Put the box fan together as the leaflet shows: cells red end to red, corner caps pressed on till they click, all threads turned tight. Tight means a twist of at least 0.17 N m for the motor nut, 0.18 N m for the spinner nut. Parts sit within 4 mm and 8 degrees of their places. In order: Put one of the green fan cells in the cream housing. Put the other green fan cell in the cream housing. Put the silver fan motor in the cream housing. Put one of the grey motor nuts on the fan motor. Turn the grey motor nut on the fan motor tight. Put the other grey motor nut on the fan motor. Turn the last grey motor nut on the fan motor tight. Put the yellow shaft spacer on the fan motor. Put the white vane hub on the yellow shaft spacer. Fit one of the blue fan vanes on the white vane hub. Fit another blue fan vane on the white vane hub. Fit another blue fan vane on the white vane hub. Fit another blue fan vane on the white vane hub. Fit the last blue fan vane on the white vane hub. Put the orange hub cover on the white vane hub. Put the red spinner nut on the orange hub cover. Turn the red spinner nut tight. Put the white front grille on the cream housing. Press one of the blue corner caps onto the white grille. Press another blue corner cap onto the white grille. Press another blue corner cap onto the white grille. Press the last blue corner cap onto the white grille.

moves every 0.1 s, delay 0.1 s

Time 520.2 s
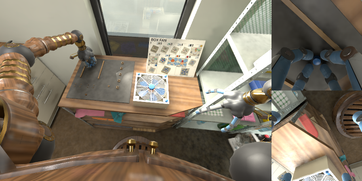C560 R615653305486599510402488483195t500390679i609500679m500609679r391500679e652627207 L397699430500600500401500512029t500525679i524500679m500476679r475500679e378587335 E506560

Li494500500m500506500r507500500
Lt500494497i491500495m500509495r509500495
Lt500498500i497500500m500502500r503500500
Lt500497499i495500498m500504498r505500498
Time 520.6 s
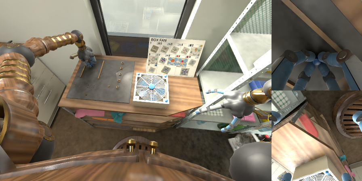C560 R615653305486599510402488483195t500390679i609500679m500609679r391500679e652627207 L397699430500600500401500512015t500517678i517500678m500483678r483500678e378587335 E506560

Lt500489494i484500491m500515492r516500491
Lt500482489i473500482m500526483r527500482
Lt500481488i472500481m500528482r529500481
hold
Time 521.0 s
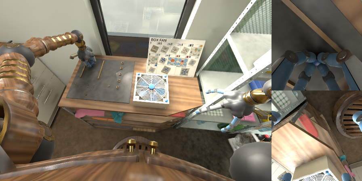C560 R615653305486599510402488483195t500390679i609500679m500609679r391500679e652627207 L397699430500600500401500512012t500516678i516500678m500484677r484500678e378587335 E506560

Lr527500482
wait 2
L500490499
L502481497
L513480487
